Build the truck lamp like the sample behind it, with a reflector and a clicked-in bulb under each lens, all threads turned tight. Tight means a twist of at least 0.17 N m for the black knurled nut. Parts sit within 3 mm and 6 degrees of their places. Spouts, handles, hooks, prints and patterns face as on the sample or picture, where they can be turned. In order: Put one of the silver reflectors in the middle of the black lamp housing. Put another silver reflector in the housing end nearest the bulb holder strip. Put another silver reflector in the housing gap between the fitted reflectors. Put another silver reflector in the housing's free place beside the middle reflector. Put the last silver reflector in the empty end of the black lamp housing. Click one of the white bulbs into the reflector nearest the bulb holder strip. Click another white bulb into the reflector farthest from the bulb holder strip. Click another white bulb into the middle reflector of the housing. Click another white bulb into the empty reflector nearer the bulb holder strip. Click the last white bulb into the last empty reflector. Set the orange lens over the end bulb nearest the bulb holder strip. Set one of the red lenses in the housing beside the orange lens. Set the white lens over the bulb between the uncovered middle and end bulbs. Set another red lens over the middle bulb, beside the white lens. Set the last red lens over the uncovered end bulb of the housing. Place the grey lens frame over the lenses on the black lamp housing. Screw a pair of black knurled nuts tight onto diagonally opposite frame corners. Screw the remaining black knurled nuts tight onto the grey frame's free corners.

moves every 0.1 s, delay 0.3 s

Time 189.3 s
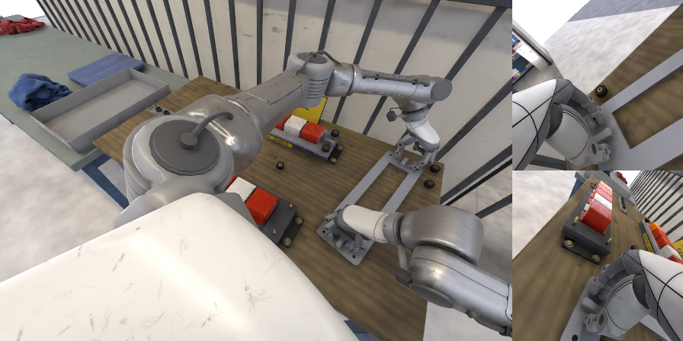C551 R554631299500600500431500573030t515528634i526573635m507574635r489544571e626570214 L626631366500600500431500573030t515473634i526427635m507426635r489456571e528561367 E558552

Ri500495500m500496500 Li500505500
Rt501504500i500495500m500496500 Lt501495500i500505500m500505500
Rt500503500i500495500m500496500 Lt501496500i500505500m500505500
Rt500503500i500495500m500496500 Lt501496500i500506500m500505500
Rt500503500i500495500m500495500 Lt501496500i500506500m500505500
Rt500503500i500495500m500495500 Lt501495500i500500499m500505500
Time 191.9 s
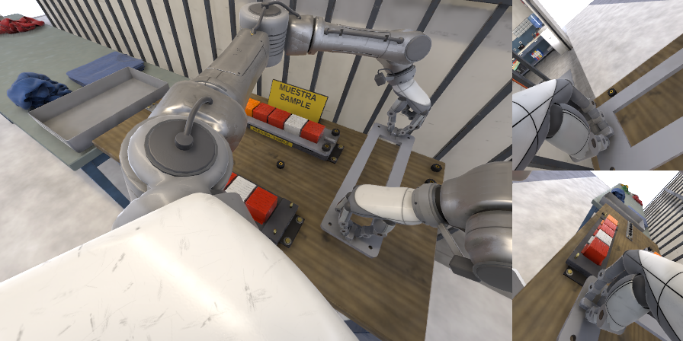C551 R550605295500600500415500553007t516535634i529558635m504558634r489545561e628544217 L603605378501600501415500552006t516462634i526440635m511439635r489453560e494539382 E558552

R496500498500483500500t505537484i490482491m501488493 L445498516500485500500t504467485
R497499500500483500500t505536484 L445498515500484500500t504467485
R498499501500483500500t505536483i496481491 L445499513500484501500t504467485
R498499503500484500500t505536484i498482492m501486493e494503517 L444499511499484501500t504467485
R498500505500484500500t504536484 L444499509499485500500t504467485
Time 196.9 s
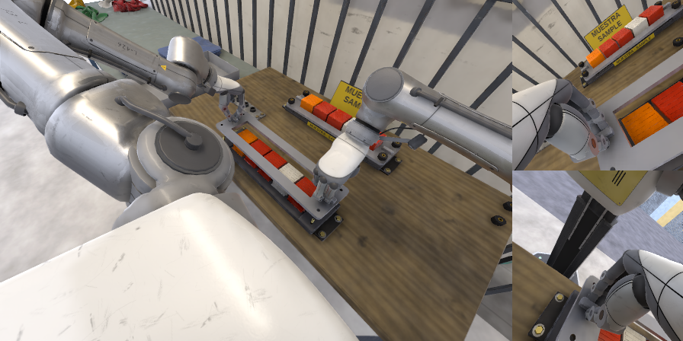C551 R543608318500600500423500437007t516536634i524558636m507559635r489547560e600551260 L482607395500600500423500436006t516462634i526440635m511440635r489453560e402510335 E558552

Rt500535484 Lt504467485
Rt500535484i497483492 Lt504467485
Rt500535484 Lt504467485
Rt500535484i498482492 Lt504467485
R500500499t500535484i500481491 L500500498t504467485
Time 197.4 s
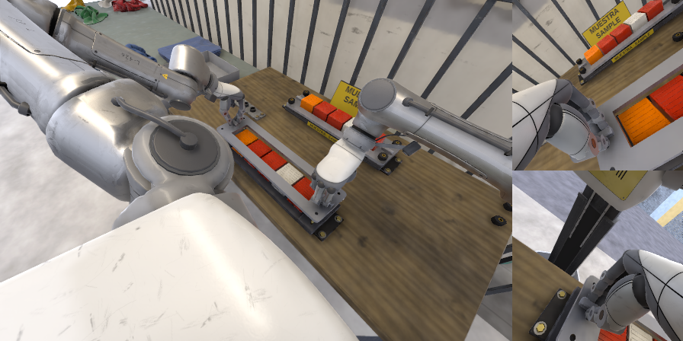C551 R543610317500600500423500437007t516536634i524558636m507559635r489547560e600553260 L482610394500600500423500437006t516462634i526440635m509440635r489453560e402512336 E558552

R500503499501500499500t500535484 L499502497501500499500t504467485
R499505499t499535484 L499504497t504467485
R499505499501500499500t499535484i502481491 L499505498t504467485
R499506499t499535484 L500507498t504467485
R499509498t498535484i501481492m499487494 L501509498t504467485
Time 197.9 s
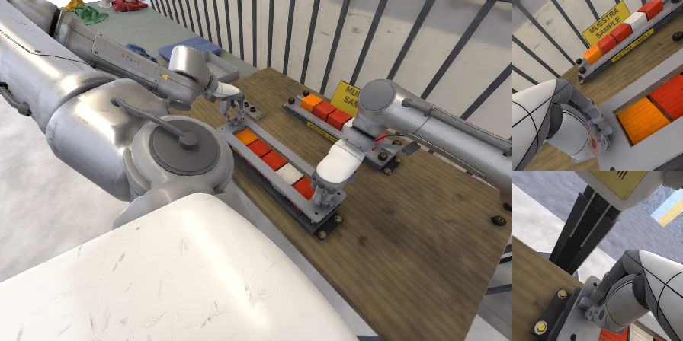C551 R543611317501600500423501436007t516536634i519558635m507559635r489547560e600553260 L482611394501600500423501436006t516462634i526440635m509440635r489453560e401514335 E558552

R499508498t498535484i497484493 L500507499t504467485
Rt498535484i494487494m498488494 Lt504467485
Rt499536484i492490495 Lt504467485
Rt499536484i495486494 Lt504467485
R500499499500499500500t499535484i496484493 L500499498t505467485
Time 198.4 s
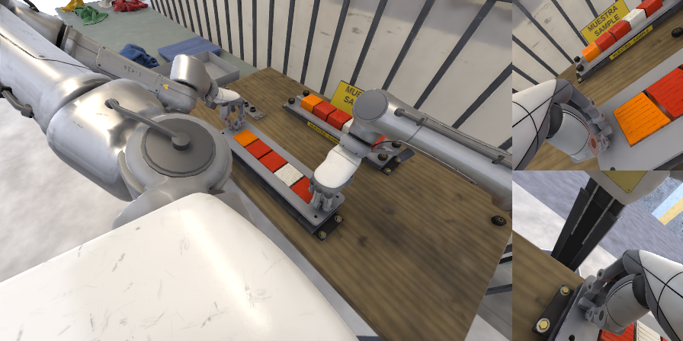C551 R543615317501600501422502437007t516535634i529557635m508558635r489547560e599555260 L482615394501600500423501436006t516462634i526440635m509440635r489453560e400517336 E558552

R500500499t499534485i496483493m499487493 L500501498t505467485
R499502499t499534485 L499503499t505467485
R499504499t499534485 L499504499t505467485
R499505499t499534485 L499505499t505467485
R499506499t499534484 L500506499t505467485
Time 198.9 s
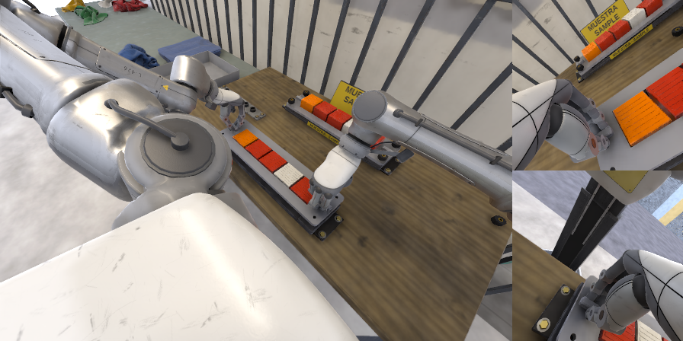C551 R543616317501600501423501436007t516536634i527559636m507559635r489547560e599556260 L482616394501600500423501436006t516462634i526440635m509440635r489453560e400518337 E558552

R499508498t499534485e497502502 L500509498t505467485m496517491
R500510498t499534485 L500510498t505467485
R500511499t499534484 L500510499t505467485m497516491
R500508499t499535484 L500507499t505467485m498515492
R500503498t499534484 Lt505467485
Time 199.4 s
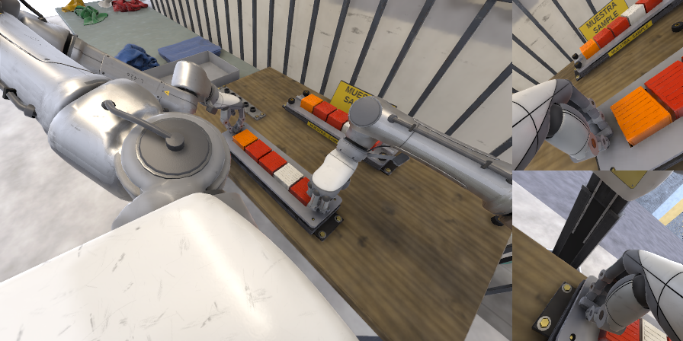C551 R543620318501600501423501436007t516536634i527559636m507559635r489547560e599557260 L482620394501600500423501436007t516462634i526440635m508440635r489453560e400522338 E558552

Rt499534484 Lt505467486m499514493
Rt499535484 Lt505467485m502512494
Rt499533486i495484493 Lt504469487i497516493
Rt499517495i497492497m499494497 L499501499t502484495i499508497m500506498
R499500499t500499500i501500500m500499500 L499501499t500501500i499500500m498500500
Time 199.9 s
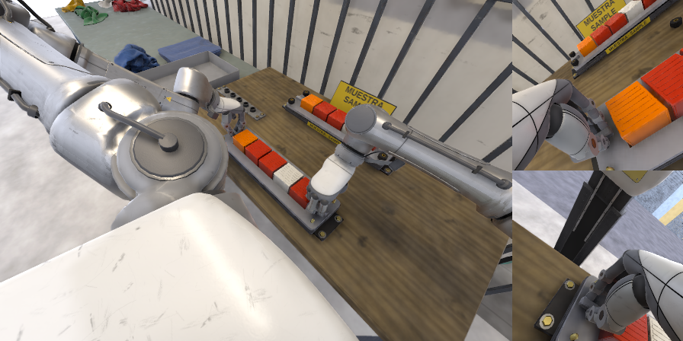C551 R543623318501600501423501436007t516536634i527559636m507559635r489547560e598559261 L482623394501600500423501437007t516463634i525440635m504440635r489453560e400523339 E558552

Ri500501500m500501500 Li499499500
Lm499499500
Rt500501500i500501500m500502500 Lt500500499i500499500
Rt500500499i500502500m500502500 L499500499t500501500i500498500m499498500
R500499499t499496499i500507500m500506500r500499501 Lt499505500i500493500m499494500r500501501
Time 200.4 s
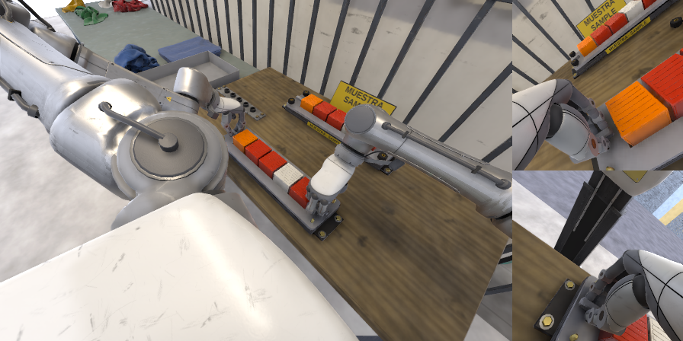C551 R543623318501600501423501436011t516533634i527560636m507560635r489547560e598559261 L482623395501600500423501437010t516464634i525438636m504438635r489453560e400523339 E558552

R500498499t499493499i501514499m500510500r500498505 L499499499t499508500i500488499m500489499r500502505
R500493499t499491500i500517499m500512500r500497507 L499494499t498513500i500484499m501484499r500503507
R500486498500501500500t499491501i499512500m500512501r500497507 L499486499500500499500t497516500i500486500m503486500r500502507
R508484497500505500500t499493500i498507500m500509500r500499506 L492483500500504500500t499509500i500492501m502492501r500501506
R520487497500510500500t499497500 L482486503500510500500t500502500i500498501m502498501
R528492498500514500500i499501500e518494485 L475492507500514500500
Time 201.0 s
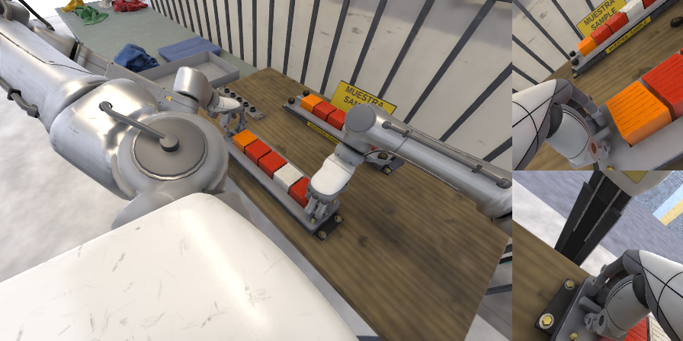C551 R543621318501600501423501436032t514525633i527575635m507572635r489544566e599558260 L482621394501600500423501437034t514475634i525424634m504424634r489456566e400521338 E558552

R531496498500516500500t500501500r500500501e519496483 L473497509500516500500r500500501
R533499498500517500500e520498480 L471501509500517500500
R535500498500519500500 L469504509500518501500
R537500497500520500500 L467506508500518501500
R537500497500520500500 L470512507500517500500
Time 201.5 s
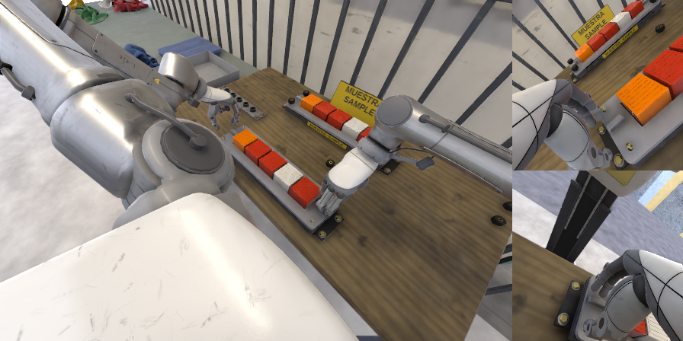C551 R554616317501600500411501454042t514521634i525580635m507579635r489543571e608555252 L471617398501600500411501454043t514479634i525420636m507420635r489456571e410503341 E558552

R538501497500520500500 L475517506500514500500
R538501498501520500500e516499478 L484520504500509501500
R538501497501520500500e515499478 L492516501500505501500
R538501497500519500500e513499478 L498508499
R538501496500520500500e512500478 L499501499500500500500
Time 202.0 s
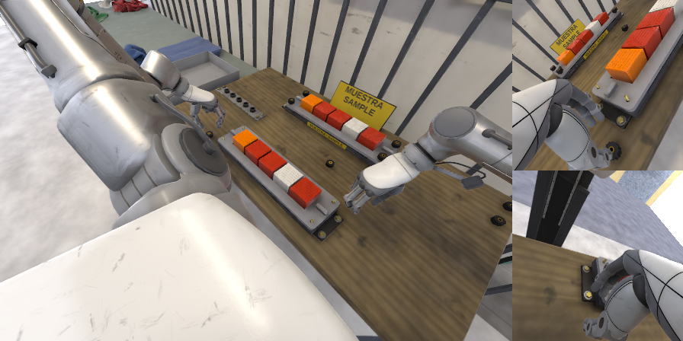C551 R574617316501600499401501488042t514522634i525580635m507579635r489543571e619556238 L457623403500600500402500481043t514479634i525420636m507420635r489456571e417506350 E558552

R538501497500520500500e510501481
R538500498501520500500e509500482 L499499498
R538501498501520500500e509499481
R538501497501520500500 Le503501503
R537501497500520500500 L500499499
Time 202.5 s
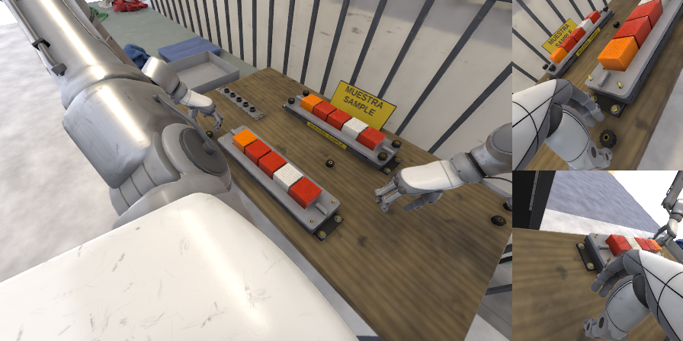C551 R594618316501600499403501524042t514522634i525580635m507579635r489543571e625555226 L456626403500600500401500484043t514479634i525420636m507420635r489456571e417507351 E558552

R538500498500519499500
R538501497500519499500
R537501497501520500500
R538501497501520500500
R538501497501520500500
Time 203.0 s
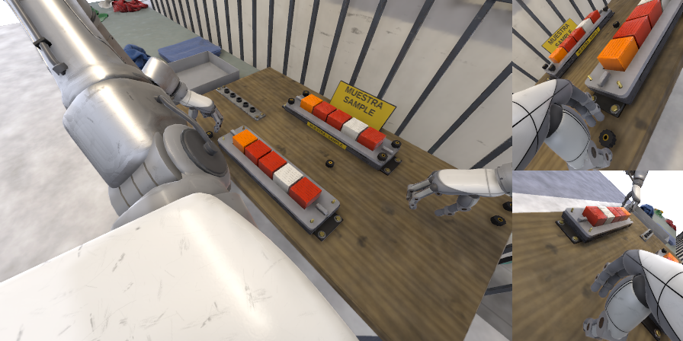C551 R614619315500600499417501556042t514522634i525580635m507579635r489543571e628555217 L455627403500600500401500484043t514479634i525420636m507420635r489456571e417507352 E558552

R538500498500520499500e502495491
R537501498500520499500e502494494
R538500498501520499500
R537501497501520500500
R537501496500520500500
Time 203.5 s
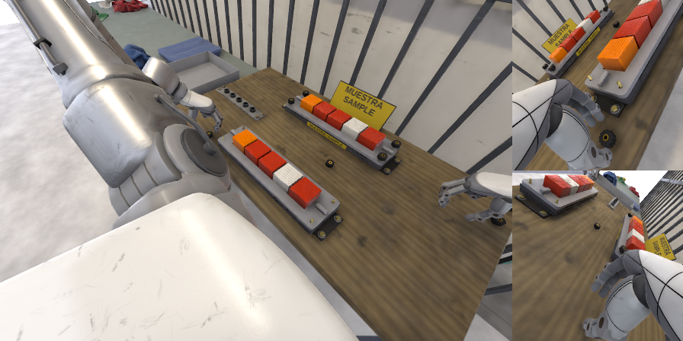C551 R633620314500600499443501582042t514522634i525580635m507579635r489543571e630554212 L455627403500600500401500484043t514479634i525420636m507420635r489456571e417507352 E558552

R536502496500519499500
R535503498501519499500
R534504498501518499500e499500503
R531506498500516499500e498500507
R527507498500514499500e498503509
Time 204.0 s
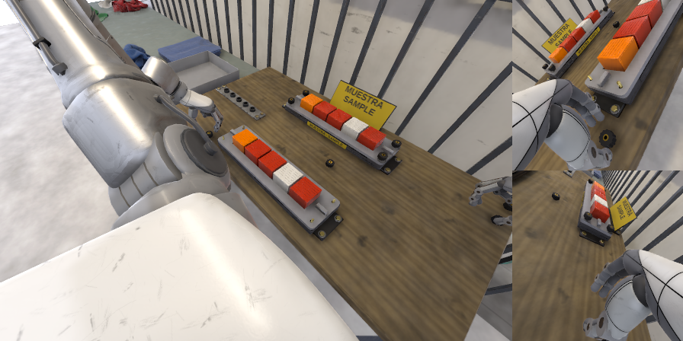C551 R653621313499600499475500597042t514522634i525580635m507579635r489543571e631553210 L455626403500600500401500484043t514479634i525420636m507420635r489456571e417507352 E558552

R519510498500510499500e497505506
R511511498500507499500e498505507
hold
R500502499
hold
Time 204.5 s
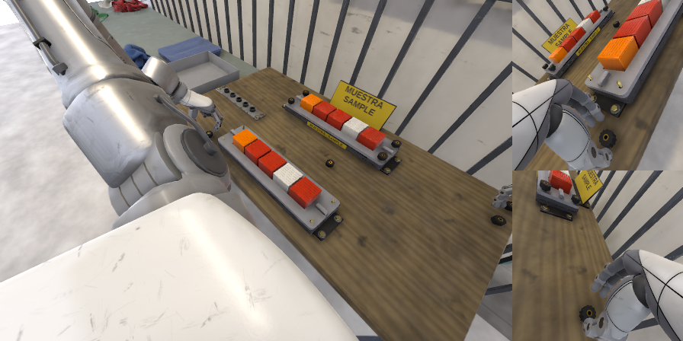C551 R667625312500600500499500600042t514522634i525580635m507579635r489543571e630554212 L455626403500600500401500484043t514479634i525420636m507420635r489456571e417507352 E558552

hold
hold
R500504498 L500504499i501501500m500501500
R500509498t500503500i500497500m500496500 L501510499t500497501i501504500m500504500
R500513498t501504500i500496500m500495500 L501514499t501496501i500505500m500505500
R500513499i500496500 L500513499t501496500i500506500m500505500
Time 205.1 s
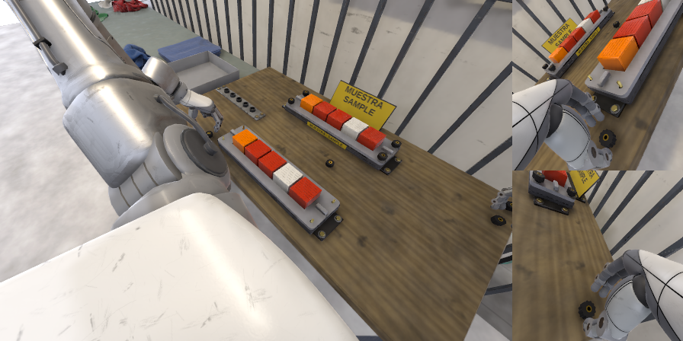C551 R668627312500600500501500600042t514522634i525580635m507579635r489543571e630555212 L455627403500600500401500484043t514479634i525420636m507420635r489456571e417507352 E558552

R499508498t500503500i500496500m500495500 L499508499t501495500i500506500m500505500
Rt500503500i500496500m500495500 Lt501495500i500505500m500505500
R499499498i500496500m500495500 Lt501496500i500506500m500505500
Rt500503500i500496500m500495500 Lt501495500i500506500m500505500
Rt500503500i500496500m500495500 Lt501495500i500506500m500505500
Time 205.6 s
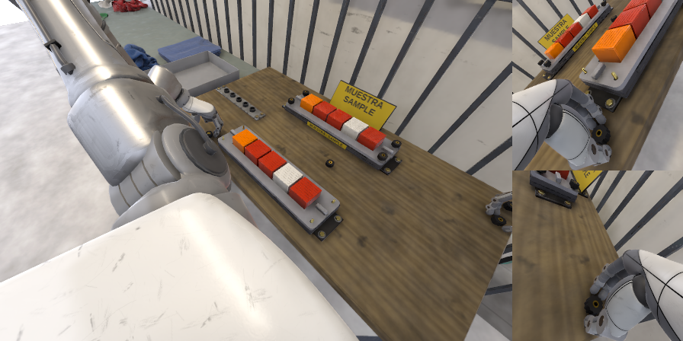C551 R668632312500600500501500600030t515527634i525573635m507572635r489543571e629558212 L456633403500600500401500484028t515473634i526429636m507428635r489456571e418511355 E558552

Rt500503500i500496500m500495500 Lt500500499m500505500
Rt500499500i500496500m499500500 Lt500497499m500502499
Ri500496500 Lt501490497i499504498m500503498r500500498
Ri500496500 Lt502484496i499505497m500504497r500500497
R499498498t500502500i500501500m500499500 L500498498t502483496i499507498m500505498r500500497
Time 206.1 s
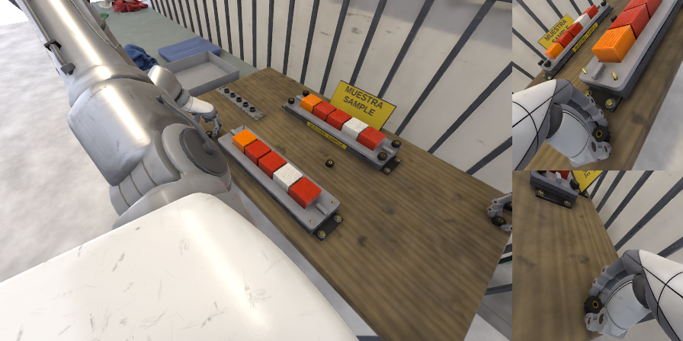C551 R668632312500600500501500600023t515528634i525567635m507567636r489543571e629558213 L456633404500600500401500484021t515472634i526434636m507434636r489456571e418511355 E558552

R496492498501499500500t501508499i500499499m500496499r500500499 L500491498t501485497m499506498r500500497
R491486498501497500500t501510498i500498499r500500497 L501482499t501486497i498508498r500500497
R478483498500494500500t500507499 L504470498500501500500t501487496i498509497r500500497
R463484497500490500500t500507499i499496499m500496499r500500497 L509462498500504500500t501487496r500499497
R451486497500486500500t500508498i499495498m500495498r500500497e504489490 L521459498500508500500t501486496r500499497
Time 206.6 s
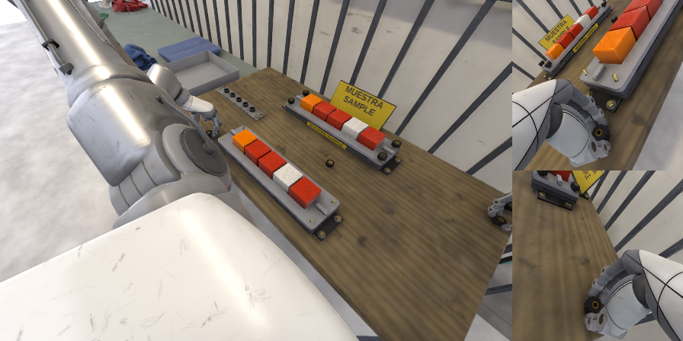C551 R666630312500600500499500600021t515530634i526567635m506566635r489543570e630557211 L456629403500600500401500484019t515468634i526433636m506433635r489456567e418509353 E558552

R445487497500484501500t500510497i499494498r500500497e503489493 L534462498500512500500t501486496i498508497r500499497
R442489497500483501500t501511497m500495497r500500497e502490495 L545472498500516500500t501486496r500499497
R441491497500482501500t501513496i499494498m500494497r500501497e501494498 L551483498499518499500t501486496
R441490497500482501500t501513497r500501497e500495499 L550493498499518499500t501486496r500499499
R440490498500483501500t501513497i499493498r500501497e500496504 L543499498500515499500t501486497r500499499
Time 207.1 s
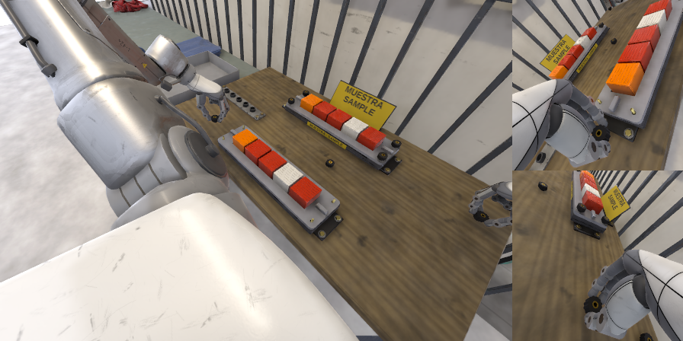C551 R642623312501600500476500597020t515530634i526566635m507565635r489543565e632550205 L469611403499600501400499500019t515469634i526434635m506433635r489455562e420501350 E558552

R440490497500483501500t501513497r500501498e499495506 L530505498500511499500t501486497
R440491496499482501500t501513497 L517509497500506499500t500486496
R440487498500482501500t501513497i498493498r500502499 L508504498500503499500t500486496
R439491497500483501500t501513497 Lt500486496
R441490497500483501500t501513497e495497520 Lt500486496
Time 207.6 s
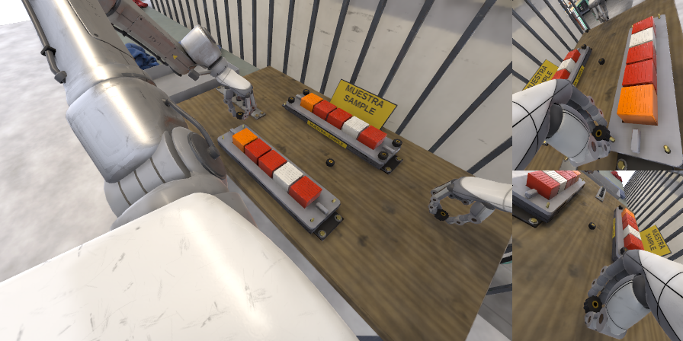C551 R612618311501600500447500585019t515530634i526566635m507565635r489545561e632546205 L488612402500600500403500524019t515469634i525434635m506433635r489454560e424508357 E558552

R441490497500483501500t501513497m500494498e495495523 Lt500486496
R441490497500483500500t501513497 Lt500486496
R441491497500483500500t501513496 Lt500486496
R441491497500482501500t501513497 Lt500486496
R441490497500483501500t501513497e488500532 Lt500486496
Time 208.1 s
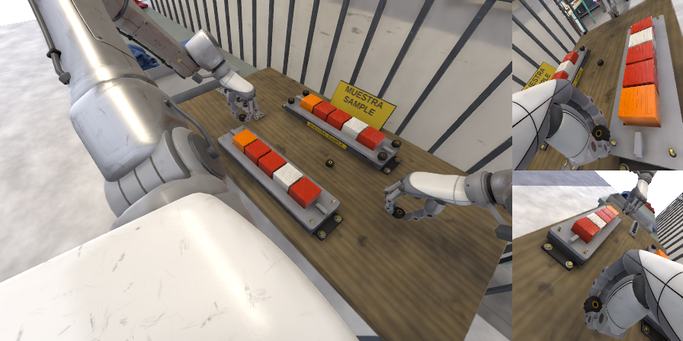C551 R581614310501600500424500565019t515530634i525566635m507565635r489547560e630544215 L489612402500600500403500525019t515469634i525434635m506433635r489454560e424509358 E558552

R443491497500483501500t501513497e485497534 Lt500486496
R444492497500484501500t501513497 Lt499486496i499508498
R447496497500485500500t501513497 Lt499486496
R453499497500487500500t501513497 Lt499486496
R467505497500490501500t501514496 L500499498t499486496
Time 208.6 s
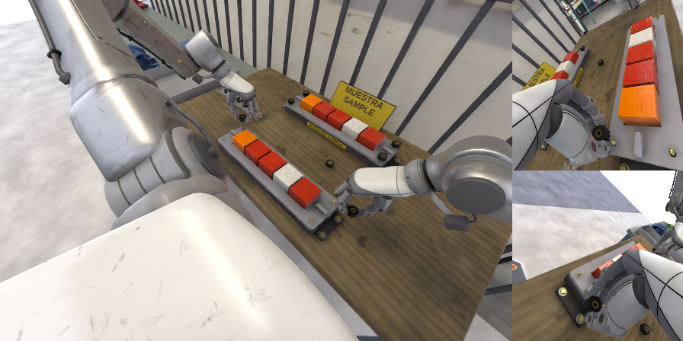C551 R552610310500600500408500539019t515530634i525566635m507565635r489547560e623543231 L489612402500600500403500524019t515469634i526434635m506433635r489454560e424509358 E558552

R480508498500494501500t501514496 Lt499486496
R491506498t501513496 Lt499486496
R497502498t501513497 Lt499486496
Rt501513497 Lt499486496
Rt501513497 Lt499486496
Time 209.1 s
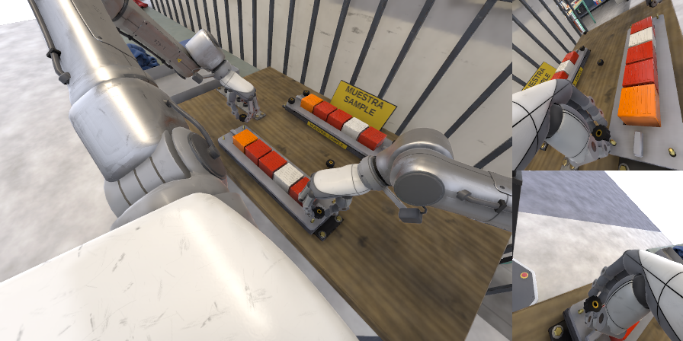C551 R536612309500600500403500524019t515530634i525566635m507565635r489547560e618546241 L489612402500600500403500524019t515469634i526434636m506433635r489454560e425509358 E558552

R500500499t501513497 L499500499t499486496
R500504499502500500500t501513497 L499504499t499486496
R499509499t501513497 L500509499499500500500t498486496m501505498
R499512498502500499500t501513496 L500512499498500500500t498486496
R499512498502500499500t501513496e499506501 L500511499t498486496
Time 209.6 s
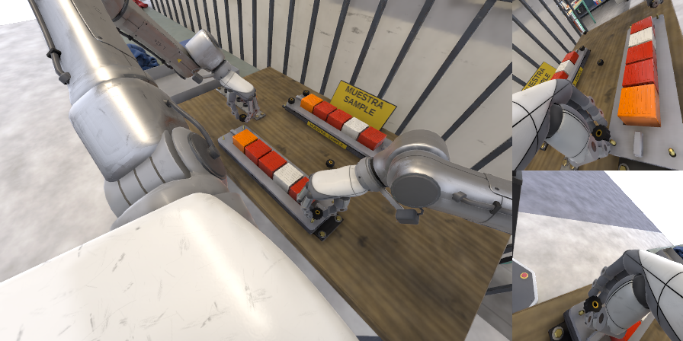C551 R536613309500600501403500525019t515530634i525566635m507565635r489547560e618547240 L489613402500600500403500524019t515469634i526434636m506433635r489454560e425509358 E558552

R499510498t501513496e500504500 L500509499t498486496
R499508498t501513497e499505501 L499507499t498486496
R500508498t500513497e499505501 L499507498t498486496
R500507499t500513497 L500507498t498486496
R500505499t501513497 L500505498t498486496
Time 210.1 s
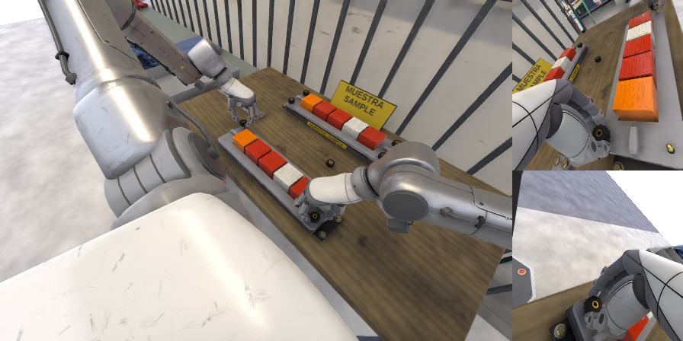C551 R536619309501600503403500525019t515530634i525566635m507565635r489547560e618550240 L489619402500600498403501524019t515469634i526434636m507433635r489454560e426513361 E558552

Rt500513497 L499501499t498486496
Rt500513497 Lt498486496
Rt500513497 Lt498486496
Rt500510497i499494498m499495498 Lt499490497i499506498m499505498
Rt500503499i500498499m500498499 Lt499497499i500502499m500502499
Rt500499500i500501500m500501500 Lt500501500i500499500m500499500
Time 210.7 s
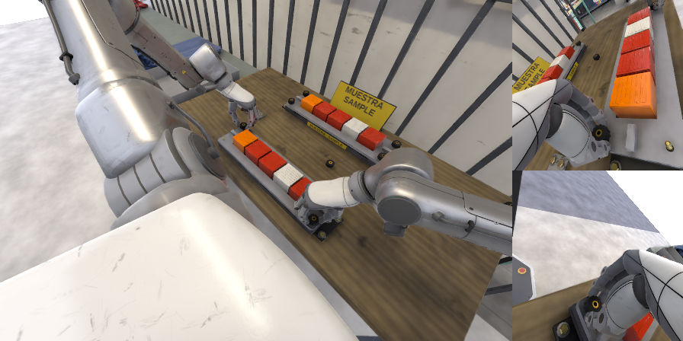C551 R536621309501600503403500525020t515530634i526567635m507566635r489547560e617551240 L489622402500600498403501525020t515469634i526433636m507432635r489454560e426514362 E558552

hold
R500499497t500499500 L499499499t500501500i500499500m500499500
R503499491498500500500 L497498506501500500500t500501500m500499500
R506498486497500501500 L494497511502500500500
R508498493t500501500 L493497504
R507500502t500502500m501493498 L493498493t500499500i497506499
R505500510m501489496 L494499486i496510498
R504500514m501487496 L497499483i496512498m501503499
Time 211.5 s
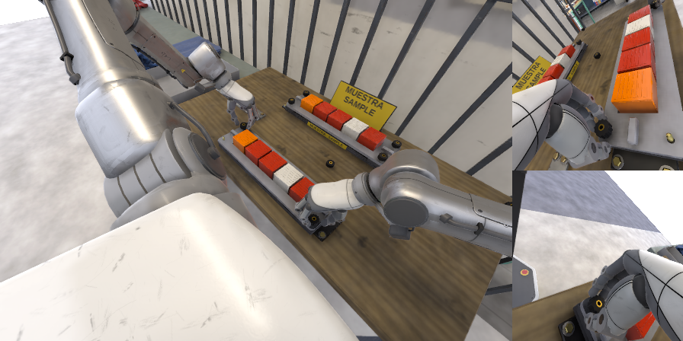C551 R538621307499600501403499525028t515529634i526569636m506576638r489547560e619551238 L488621404500600499403501525028t515471634i529423637m507429636r489454560e426514362 E558552

R495500512500500499500i497493498m500487496 L506499485i497510497m501507498
R485500507i497489497m500492497 L515500491i499504499m501510497
R484500498i498490497m500501500 L516500500i501498500
R489500489i500498500m500505502 L511499509501500500500t500499500i501494501m500501500r500501503
R493500483t501506499i501502501e503497496 L507498515t501494499i501495501m500497501
